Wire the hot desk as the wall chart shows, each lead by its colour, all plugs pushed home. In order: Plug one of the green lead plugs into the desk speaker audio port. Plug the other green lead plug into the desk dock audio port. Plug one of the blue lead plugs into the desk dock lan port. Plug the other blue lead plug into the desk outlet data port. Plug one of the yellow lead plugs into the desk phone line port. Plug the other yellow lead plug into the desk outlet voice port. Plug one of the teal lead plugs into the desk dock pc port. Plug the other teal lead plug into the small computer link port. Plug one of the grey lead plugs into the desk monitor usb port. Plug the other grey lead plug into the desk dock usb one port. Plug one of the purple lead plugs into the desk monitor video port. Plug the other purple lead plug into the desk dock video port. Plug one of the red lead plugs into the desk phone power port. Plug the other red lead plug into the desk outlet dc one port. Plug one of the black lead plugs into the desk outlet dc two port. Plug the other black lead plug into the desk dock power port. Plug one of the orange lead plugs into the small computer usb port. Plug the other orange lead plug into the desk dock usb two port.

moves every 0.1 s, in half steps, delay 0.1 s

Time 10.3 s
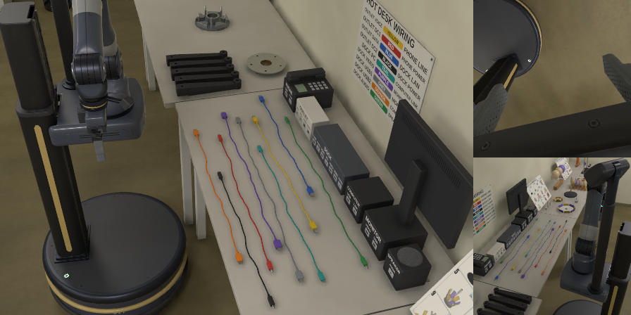C541 R416739539500600501516501401110e404646615

hold
B501497500
B503490502
B506480503
B509470505
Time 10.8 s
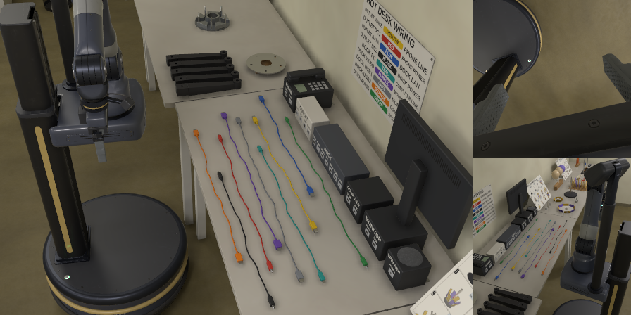C541 R418739537500600500516500401110e405646614

B511461506
B514453507
B516446508
B517441509
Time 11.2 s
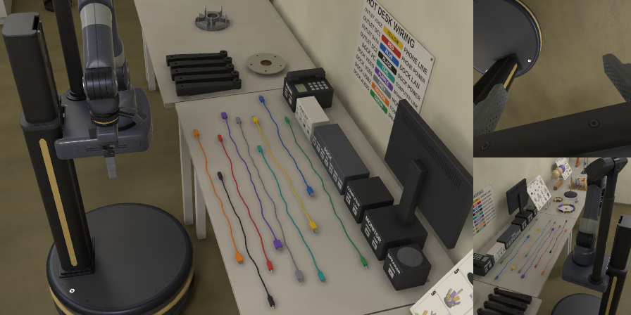C541 R428739521500600501518501402110e413646599

B518438510
R500500500 B520435511
B520435511
B519437510
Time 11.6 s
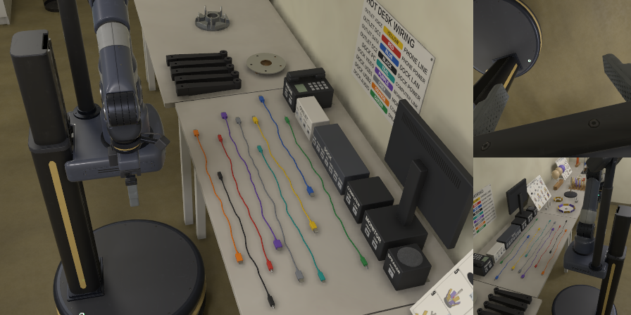C541 R444739496500600501521501402110e426646575

B518439509
B516445508
B514451508
B513457507
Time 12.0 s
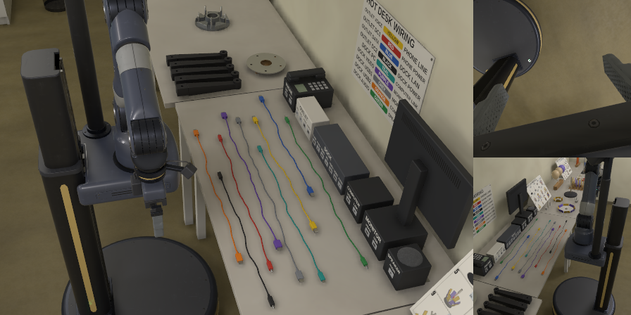C541 R460739474500600501523501403110e440646551

B511465506
B507475504
B504486502
hold
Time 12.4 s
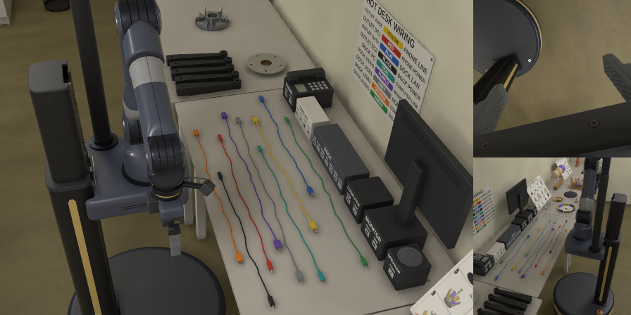C541 R469739462500600501525501403110e449646538

hold
hold
hold
hold
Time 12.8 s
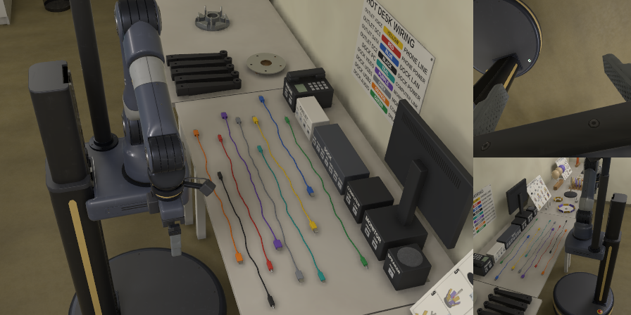C541 R469739462500600501525501403110e449646537

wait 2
R500508502e500508500
R500520502e500522500
R500534500e500536500
R500544500e500542498
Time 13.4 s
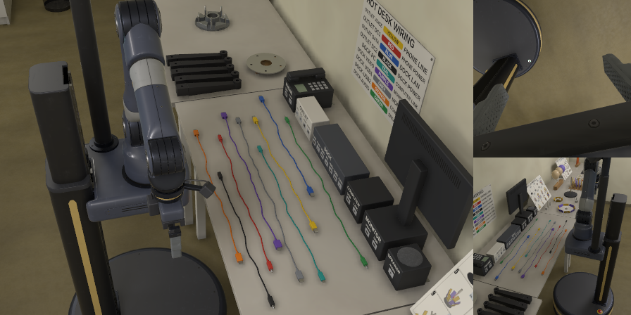C541 R469742462500600501525501403110e449648537

R500552500e502542496
R502548502e502540498
R502542502e500540500
R500538500e500540500
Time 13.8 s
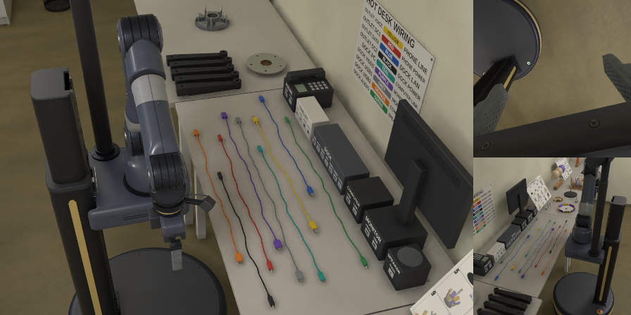C541 R469752462500600501525501403110e450657536

R500538500e500540500
R500536500e500540502
R500540502e500542500
R500542502e500542500
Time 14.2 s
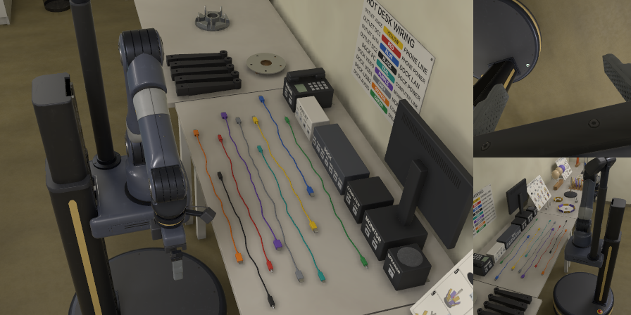C541 R469761462500600501525501403110e450666536

R500540500e500542500
R500538500e500540500
R500540500e500540500
R500540502e500540500
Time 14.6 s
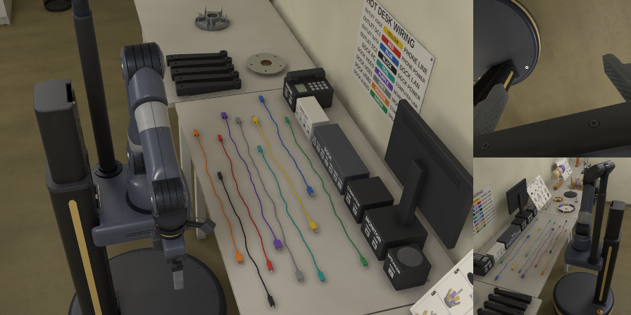C541 R469770462500600501525501403110e450675536

R500536502e500540502
R502526502e498538506
R502514500e500526504
hold
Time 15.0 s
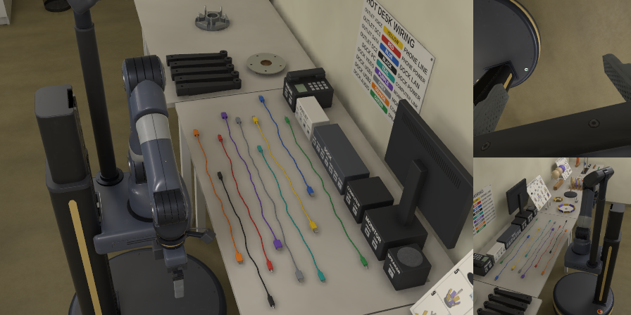C541 R469777462500600501525501403110e450684537

hold
hold
hold
hold
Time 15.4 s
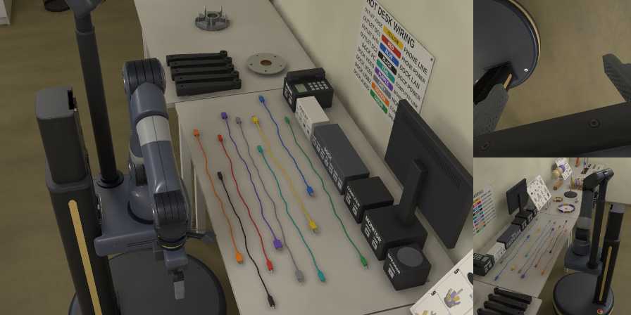C541 R469778462500600501525501403110e449685537

R516502510500502498496
R538504521500502498486
R569506539502504496500
R593508550502506494485
R609510560502506492500
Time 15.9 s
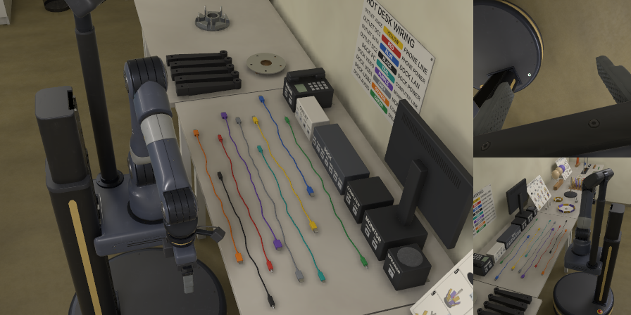C541 R477779467501600501523501403096e451684539

R615512564502506490487
R617512564502508490500
R615510564502508490487
R615510562502506490500
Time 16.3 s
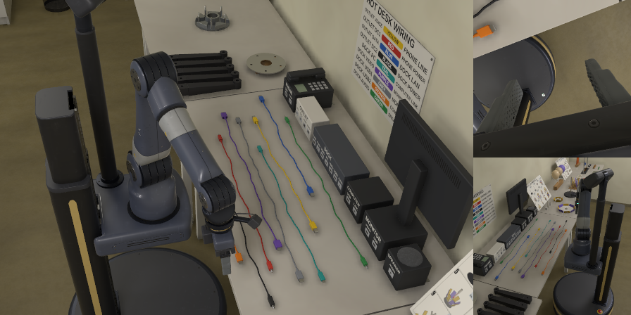C541 R501781480507600502518501402074e456684542

R617510564502506490487
R617510564502508490500
R615510564502508490487
R617510564502506490500
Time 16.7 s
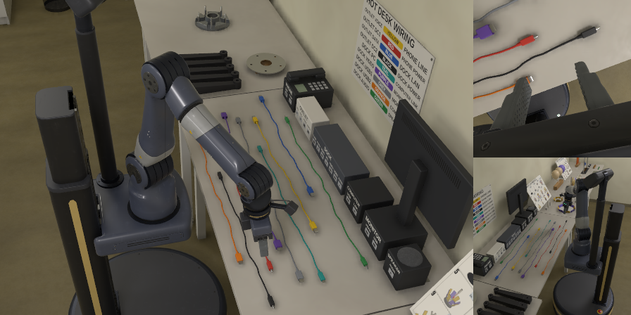C541 R526783493513599502513500401052e463685543

R617512564502506490487
R615510562502508490500
R615510562502508490488
R613510562500506490500
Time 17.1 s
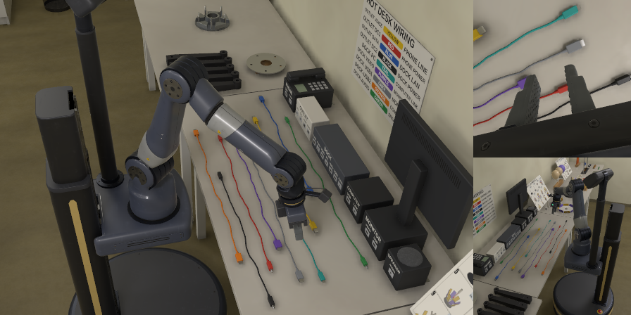C541 R551786507519598502508500400031e474689543

R603508556500506492495
R581506543500504492500
R552504527500502494500
R524500512502502496500
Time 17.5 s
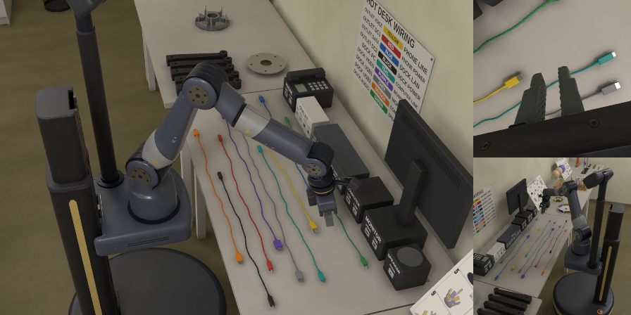C541 R572788519524597500504500400017e486694545

hold
hold
hold
R498500500
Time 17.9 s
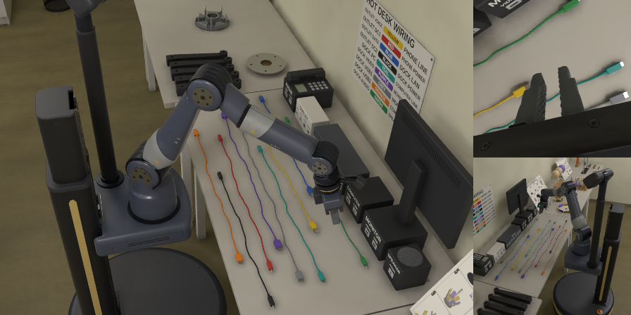C541 R576788520526597501503500400017e488695545

hold
hold
R498498500
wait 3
R500502498500508500500
R504506498502518500500
R514512496506532500500
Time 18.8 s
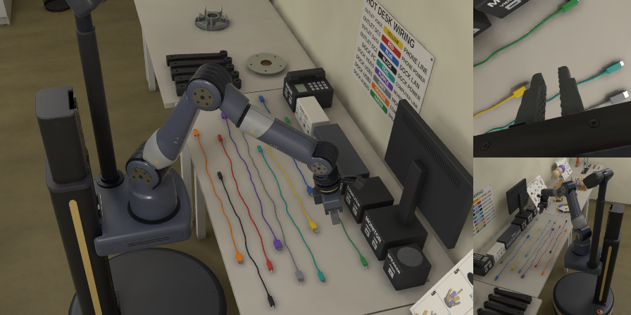C541 R575788520526597500500500400017e488695545

R522518490508546498500
R528524488508552496500
R532526487506556496500
R532530487508556496500
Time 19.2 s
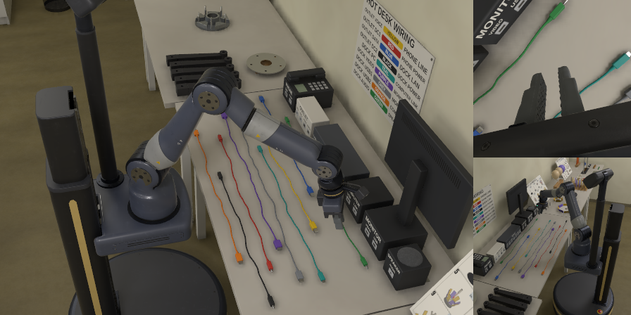C541 R580792518527596497470505405017e492698544

R532528487508556494500
R532526485506556494500
R532526487506556492500
R530528487506558492500
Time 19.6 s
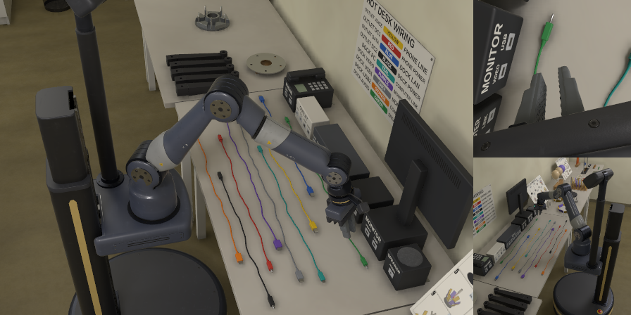C541 R587799515527596490434511426017e500703543

R528528488504556492500
R526530490502552492500
R522530492502546492500
R512524494502532494500
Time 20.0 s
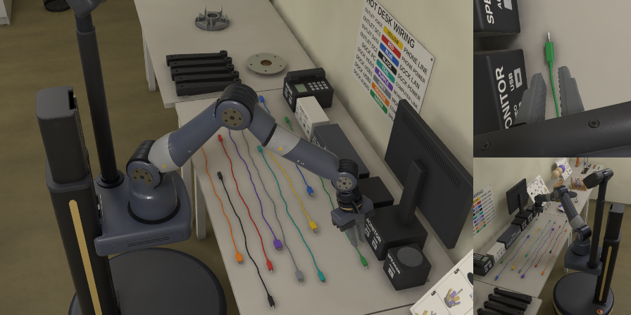C541 R594805513526595482410517460017e506709543

R504518496500520496500
R500508498
hold
hold
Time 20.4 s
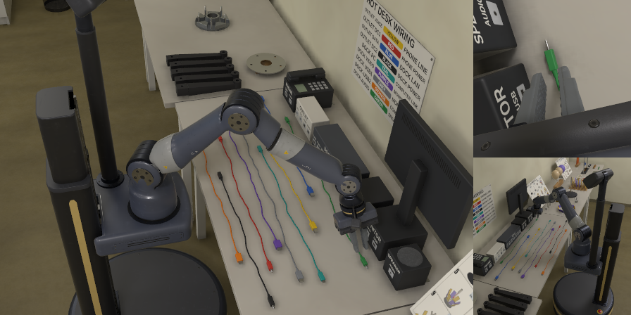C541 R596810512526594477405520476017e509712543

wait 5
R502510498502500500500
R506522494
R510534492502502498500
R512534492
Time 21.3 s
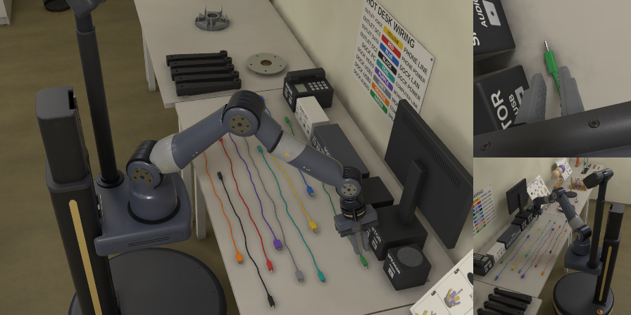C541 R596812511526594478405520476017e511714543

R506528492
R504516494
R502506498
hold
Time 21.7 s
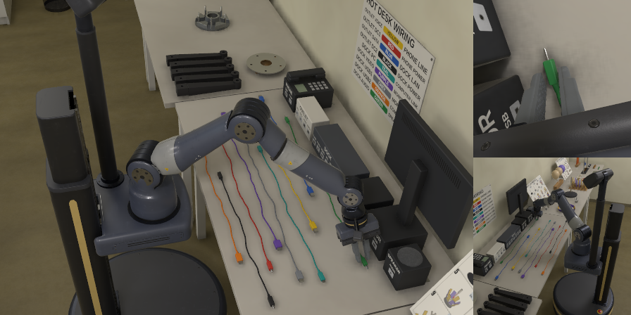C541 R598819509526594479405521477017e514718541

hold
R498498500500500500483
hold
hold
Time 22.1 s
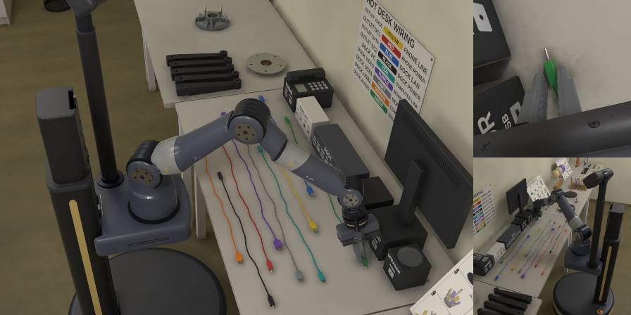C541 R598819509526594478405521477011e514718541

R498502500
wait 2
R498492500500498500500
R498478500500496500500
R498458498500492502500
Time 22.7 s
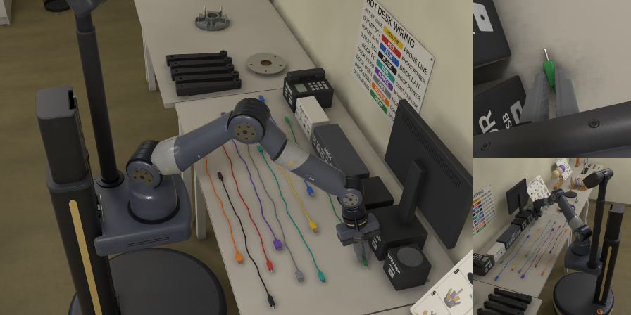C541 R598818509526594479405521476010e514718541

R496446496500486502500
R492452488498474504500
R490462480496462504500
R488474474496450506500
